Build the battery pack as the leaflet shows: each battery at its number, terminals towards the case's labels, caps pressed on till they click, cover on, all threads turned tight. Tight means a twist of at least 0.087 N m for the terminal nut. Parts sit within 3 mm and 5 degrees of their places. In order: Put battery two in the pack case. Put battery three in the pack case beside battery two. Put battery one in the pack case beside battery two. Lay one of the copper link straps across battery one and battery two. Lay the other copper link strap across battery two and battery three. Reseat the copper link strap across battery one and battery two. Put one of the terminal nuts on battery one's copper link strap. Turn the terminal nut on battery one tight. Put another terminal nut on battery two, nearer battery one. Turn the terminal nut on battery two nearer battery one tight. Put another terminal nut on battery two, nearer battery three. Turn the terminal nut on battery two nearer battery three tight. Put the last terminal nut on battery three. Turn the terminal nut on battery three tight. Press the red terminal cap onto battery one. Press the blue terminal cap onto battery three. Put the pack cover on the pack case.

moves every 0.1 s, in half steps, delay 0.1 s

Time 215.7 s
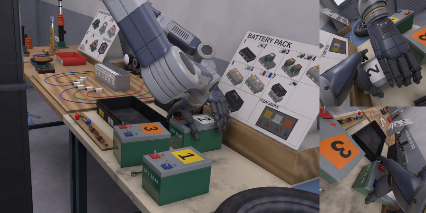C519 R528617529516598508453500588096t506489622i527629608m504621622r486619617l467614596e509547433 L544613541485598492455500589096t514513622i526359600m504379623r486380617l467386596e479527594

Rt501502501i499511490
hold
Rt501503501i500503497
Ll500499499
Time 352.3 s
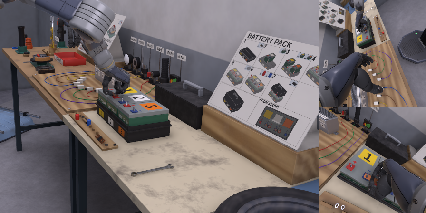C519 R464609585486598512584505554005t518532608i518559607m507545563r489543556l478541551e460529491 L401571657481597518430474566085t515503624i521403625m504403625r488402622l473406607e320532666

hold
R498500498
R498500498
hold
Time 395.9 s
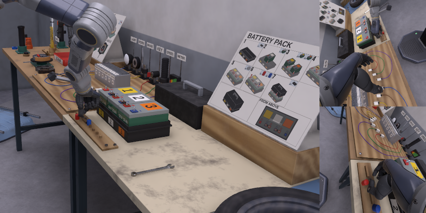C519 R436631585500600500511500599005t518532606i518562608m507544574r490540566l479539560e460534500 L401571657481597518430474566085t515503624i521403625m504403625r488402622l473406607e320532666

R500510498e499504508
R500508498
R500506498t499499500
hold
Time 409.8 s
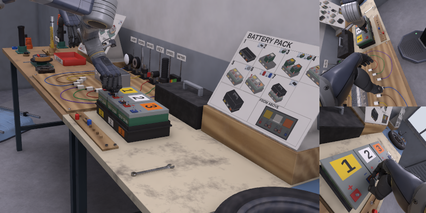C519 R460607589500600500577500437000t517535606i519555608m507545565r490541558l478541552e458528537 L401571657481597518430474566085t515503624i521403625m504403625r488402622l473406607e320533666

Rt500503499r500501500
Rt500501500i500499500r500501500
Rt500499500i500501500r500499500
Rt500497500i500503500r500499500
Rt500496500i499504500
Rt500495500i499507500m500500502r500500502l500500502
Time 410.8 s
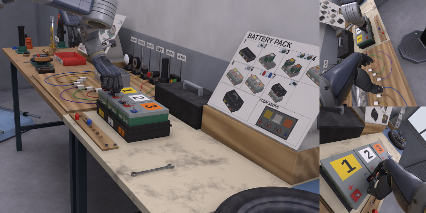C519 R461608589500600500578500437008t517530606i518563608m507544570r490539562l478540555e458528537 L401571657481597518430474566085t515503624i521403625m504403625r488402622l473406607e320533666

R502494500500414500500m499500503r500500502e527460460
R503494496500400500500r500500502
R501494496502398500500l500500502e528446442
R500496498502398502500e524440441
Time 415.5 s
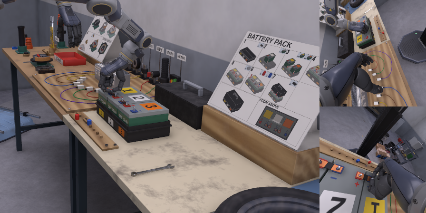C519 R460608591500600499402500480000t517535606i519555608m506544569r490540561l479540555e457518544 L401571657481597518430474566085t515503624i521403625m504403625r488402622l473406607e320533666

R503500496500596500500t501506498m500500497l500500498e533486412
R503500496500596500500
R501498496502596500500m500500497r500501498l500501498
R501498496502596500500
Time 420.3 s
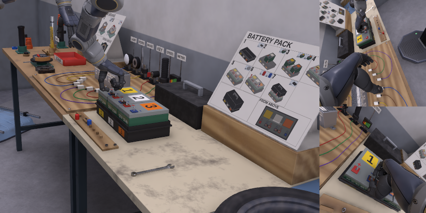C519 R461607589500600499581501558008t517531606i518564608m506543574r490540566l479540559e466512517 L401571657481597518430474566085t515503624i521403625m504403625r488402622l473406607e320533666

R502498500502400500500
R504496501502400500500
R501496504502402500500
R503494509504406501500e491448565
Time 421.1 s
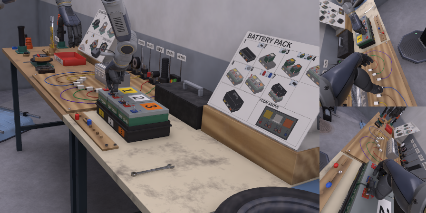C519 R461606591500600501450500586008t517531606i518564608m506543574r490540566l478539560e466495521 L401571657481597518430474566085t515503624i521403625m504403625r488402622l473406607e320533666

R498500498500402500500e496582526
R498500498498402500500e486574548
R496502499498400500500e476566575
R494504499498400502500
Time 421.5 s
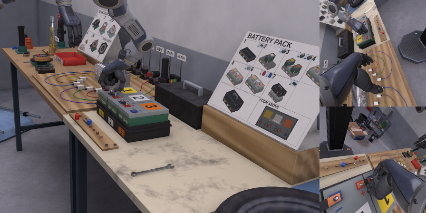C519 R461607590501600500404501528008t517531606i518564608m506543574r490540566l478539560e465510527 L401571657481597518430474566085t515503624i521403625m504403625r488402622l473406607e320533666

R492508499500400502500
R492506501500418500500
R494502501500458500500
hold
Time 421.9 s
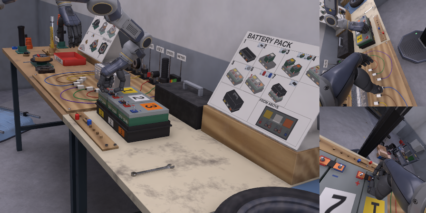C519 R460608590500600500407500464008t517531606i518564608m506543574r490540566l478539560e457517544 L401572657481597518430474566085t515503624i521403625m504403625r488402622l473406607e320533666

hold
hold
R498498498
Rt501505500i501495500
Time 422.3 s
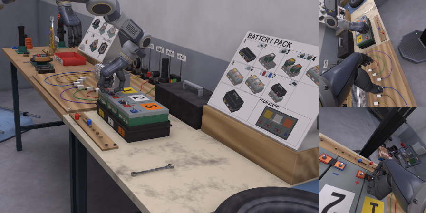C519 R460608590500600500407500463008t517531606i518564608m506543574r490540566l478539560e456518546 L401571657481597518430474566085t515503624i521403625m504403625r488402622l473406607e320533666

hold
Rt500504500i500495500
Ri500495500
Rt500496500i501495500
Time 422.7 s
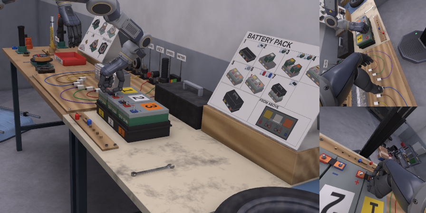C519 R460608590500600500407500463002t518535607i518559608m506544574r490540566l478539560e456518546 L401571657481597518430474566085t515503624i521403625m504403625r488402622l473406607e320533666

Ri501495500
Rt500499499i500499499
Rt500504498i500498497m500500499r500501498l501501499
Rt501507497i501496496m500500497r500500497l501500497
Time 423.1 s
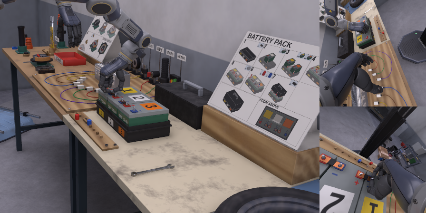C519 R460608590500600500407500463002t518533606i519556608m506544574r490540566l479539560e456518546 L401571657481597518430474566085t515503624i521403625m504403625r488402622l473406607e320533666

Ri501495497l501500497
Rt500505498m500500497r500500497l501500497
Ri501494497m500500497r500500497l501500497
R501500496500520500500m500500497
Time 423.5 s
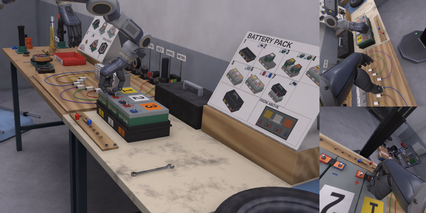C519 R460608590500600500407500463000t518535605i519556607m506544571r490540562l479539556e456518546 L401571657481597518430474566085t515503624i521403625m504403625r488402622l473406607e320533666

R500500498500558500500m500500497r500500497l500500498
R500500498500588500500m500500497l500500498
R503500496502600500500
R503500496502602500500m500500497r499501498l500501498
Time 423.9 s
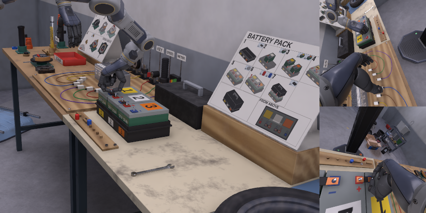C519 R460608591500600499401500510000t517535605i519556607m506544567r491540559l479539554e461516536 L401571657481597518430474566085t515503624i521403625m504403625r488402622l473406607e320533666

R501500496500602500500
R501500496500602500500e514468417
R501500496500600500500t501504499m500501498r500501498l500501499
R501500494500600500500
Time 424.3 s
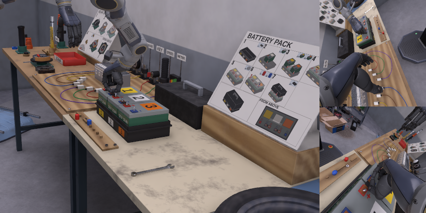C519 R461608591500600499436501577000t517535605i519556608m506544564r490541558l479540552e467511515 L401571657481597518430474566085t515503624i521403625m504403625r488402622l473406607e320533666

R499500496502602500500
R497500495502590500500r500502499l500501499
R497500495500562500500
R497500495500542500500
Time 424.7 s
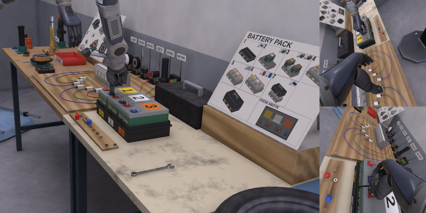C519 R461608590500600500499500600000t517536605i519556608m506545563r490542556l478541551e467499513 L401571657481597518430474566085t515503624i521403625m504403625r488402622l473406607e320533666

R496500497500536500500e495484530
R497500495500534498500
R497502495500536498500e497498520
R496500497500554500500e499508516
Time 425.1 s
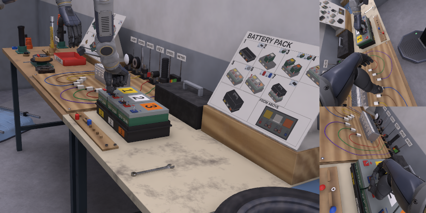C519 R462608590500600500527500596000t517536605i519556608m506545563r490543556l478542551e466493520 L401571657481597518430474566085t515503624i521403625m504403625r488402622l473406607e320533666

R496500497500580500500e504540503
R497502495500596500500t501505498i501493496e507582481
R495502495498600500500e501614480
R495504495498600502500
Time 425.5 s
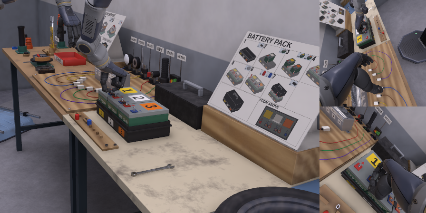C519 R462608590500600501578499563000t518535606i519555608m506545563r490543556l478542551e467502519 L401571657481597518430474566085t515503624i521403625m504403625r488402622l473406607e320533666

R495504495500600502500
R494502497500602500500e476566559
R494504499498602500500
R494504499498600500500e468552562
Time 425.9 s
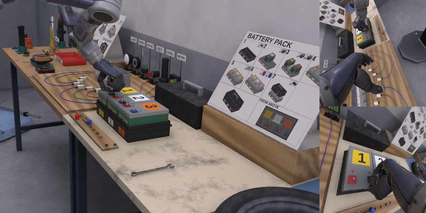C519 R461608589500600500600500491000t518535606i519555608m506545563r490543556l478542551e463521525 L401571657481597518430474566085t515503624i521403625m504403625r488402622l473406607e320533666

R494504499500600500500e467536564
R494504499500570500500
R494502499500530500500
hold
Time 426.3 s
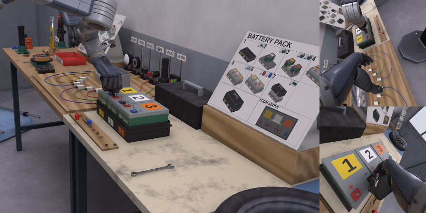C519 R461608589500600500578500437000t518535606i519556607m506545563r490543556l478542551e457529536 L401571657481597518430474566085t515503624i521403625m504403625r488402622l473406607e320533666

hold
Rt501504499i501496498
Rt500501500i500499500
Rt500499500i500501500
Rt500497501i500502500
Rt500495500i500504499
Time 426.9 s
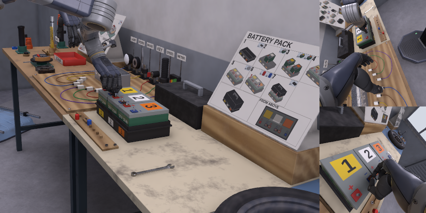C519 R460608589500600500577500436000t518535606i519556608m506545563r490543556l478542551e457529537 L401571657481597518430474566085t515503624i521403625m504403625r488402622l473406607e320533666

Rt500495500i499506500m500500501r500500501l500500501
R500500498t500498500i499507500m500499505r500498504l500498504
Ri499504500m500498507r500499504l501497504
R500498498500488500500i500502500m500498508r500498507l500499504
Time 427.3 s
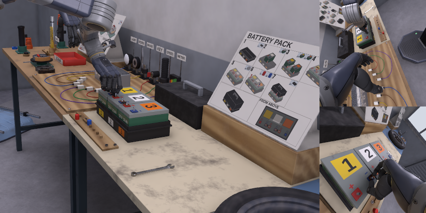C519 R460608589500600500577500436008t518530606i518562607m506544564r490542557l478541552e457529537 L401571657481597518430474566085t515503624i521403625m504403625r488402622l473406607e320533666

R502494498500450500500m500500506l500500502e518474479
R505490497502414500500i500500501m500501504r500500504l500500502
R503490496502400500500r500500502e533446445
R501494496500400500500r500500502l500500502e529442444
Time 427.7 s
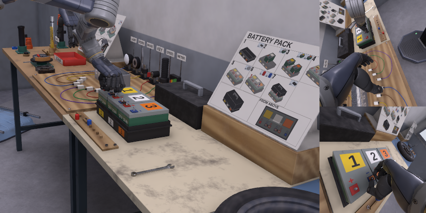C519 R461607589500600500594500467008t518531606i518564607m506543573r490541564l478540556e461525532 L401571657481597518430474566085t515503624i521403625m504403625r488402622l473406607e320533666

R500496498500400500500i500499500m500500501l500500502
R500498500502398500500t499500500e519444436
R500498500502398500500l501500502e514452427
R500498498500400500500e507474420
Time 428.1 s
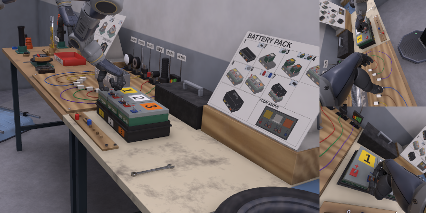C519 R461607589500600500590500543008t518531606i518564608m506543574r490541566l478540558e466512519 L401571657481597518430474566085t515503624i521403625m504403625r488402622l473406607e320533666

R502498500502400500500
R504498503502398500500
R502498502502398500500
R501496506504400503500e491432567
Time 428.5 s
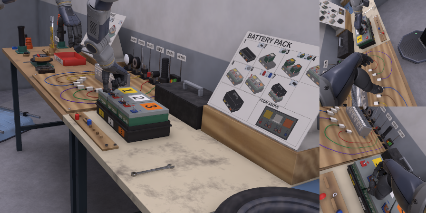C519 R461607589501600499534501594008t517531606i518563608m506543574r490541566l479540559e467502510 L401571656481597518430474566085t515503624i521403625m504403625r488402622l473406607e320533666

R501494508502402502500e492472560 Le502494502
R499496504500402502500e497512540
R498500500500402500500e501542518
R498500500500400500500e502568514
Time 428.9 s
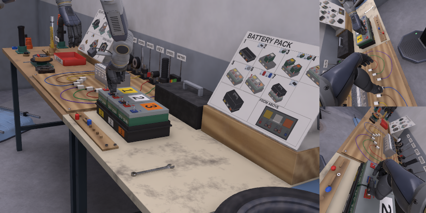C519 R461606591500600500460500591008t517531606i518563608m506543574r490541566l479540559e466494521 L401571657481597518430474566085t515503624i521403625m504403625r488402622l473406607e320532666

R498498498500400500500e496582526 Le504502501
R498500498498400500500e488580549
R496502499498400500500e476570569
R494504499498398500500
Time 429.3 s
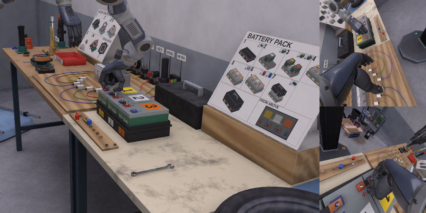C519 R461607590500600501407500538008t517531606i518563608m506543574r490541566l479540559e465510527 L401571656481597518430474566085t515503624i521403625m504403625r488402622l473406607e320533666

R494506499498398500500
R494506501500408502500
R494502501500446502500
R496500499
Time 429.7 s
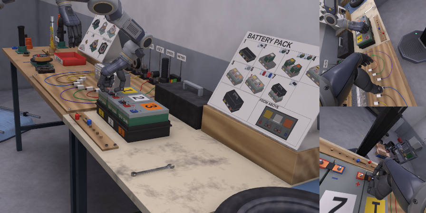C519 R460608590500600500406500465008t517531606i518563608m506543574r490541566l479540559e457517545 L401571657481597518430474566085t515503624i521403625m504403625r488402622l473406607e320532666

R498500498500498498500
R498500498
hold
hold
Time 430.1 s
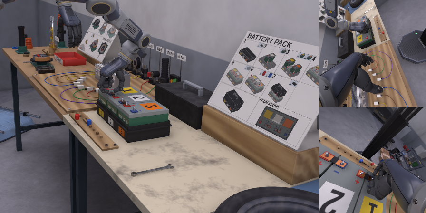C519 R460608590500600500409500458008t517531606i518563608m506543574r490541566l479540559e455518547 L401571656481597518430474566085t515503624i521403625m504403625r488402622l473406607e320532666

Ri500499500
Rt500505500i500495500
hold
Ri500495500
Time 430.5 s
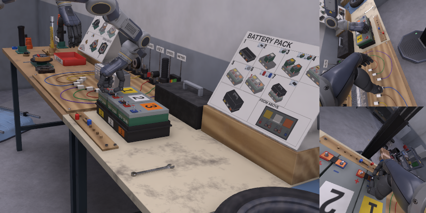C519 R460608591500600500409500458007t517531606i518562608m506543574r490541566l479540559e455518547 L401571657481597518430474566085t515503624i521403625m504403625r488402622l473406607e320532666

Ri501494500
Rt501496500
Rt500497500i500499499
Rt500500499i500498498
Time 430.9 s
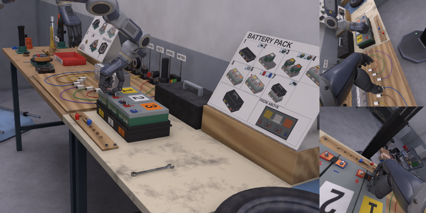C519 R460608590500600500409500458001t517534607i519557609m506543574r490541566l479540559e455518547 L401571657481597518430474566085t515503624i521403625m504403625r488402622l473406607e320532666

Rt501505498i501496497m500500497r500500497l500500498
Rt501506497i501494497
Rm500500497l501500497
Rt500505498i501493497m500500497r500500497
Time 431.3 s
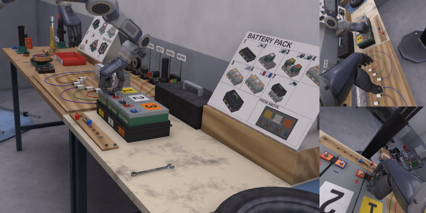C519 R460608590500600500409500458000t518535605i519556608m506544572r490541564l479540558e455518547 L401571657481597518430474566085t515503624i521403625m504403625r488402622l473406607e320532666

Rm500500497l501501498
R501500496500524500500m500500497r500500497l500500498
R500500498500562500500m500500497r500500497l500500498
R502500498500586500500m500500497l500500498
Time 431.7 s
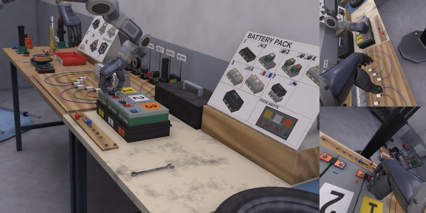C519 R460608590500600500407500464000t518535606i519556608m507544568r490540561l479540555e456518546 L401571657481597518430474566085t515503624i521403625m504403625r488402622l473406607e320532666

R503500496502594500500m500500497r500501497l500500498
R503500496502594500500
R503500496500594500500m500501498l500501498
R503500496500594500500m500501498r499501499
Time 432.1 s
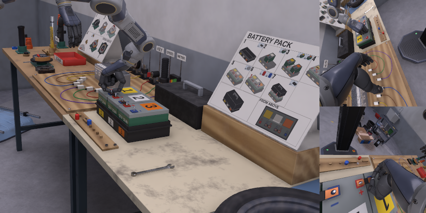C519 R460608591500600500405500531000t517535606i519556608m507544565r491541558l479540553e464515527 L401571657481597518430474566085t515503624i521403625m504403625r488402622l473406607e320532666

R501500496502594500500
R501500494502592500500
R501500494500592500500r500501499l500501499
R499500496500594500500
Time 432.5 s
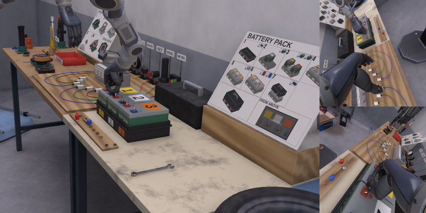C519 R461608591500600500448500586000t517535606i519556608m507545563r490542557l478541552e467509510 L401571657481597518430474566085t515503624i521403625m504403625r488402622l473406607e320533666

R497502495500594500500
R497500495502576500500e491438565
R499500496500552498500e493474541
R497500495498538498500
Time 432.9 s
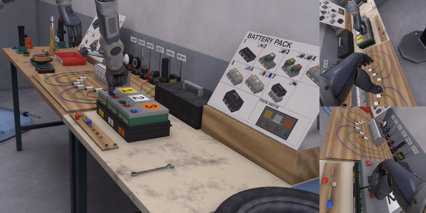C519 R461608590499600501512499599000t517535605i518556609m507545563r490543556l478542551e466495518 L401571657481597518430474566085t515503624i521403625m504403625r488402622l473406607e320533666

R497502495498534500500e500500514
R497502495500532500500
R497502495500536500500e502514500
R496502497500558500500e503544492
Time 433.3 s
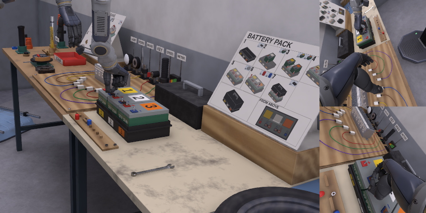C519 R462608590500600500539500592000t517535605i519556608m507545563r490543556l478542551e466494521 L401571657481597518430474566085t515503624i521403625m504403625r488402622l473406607e320532666

R496502497500580500500e507584471
R497502495498590500500e500610478 Le502494500
R495502495498592502500
R494502497500594500500e482574546
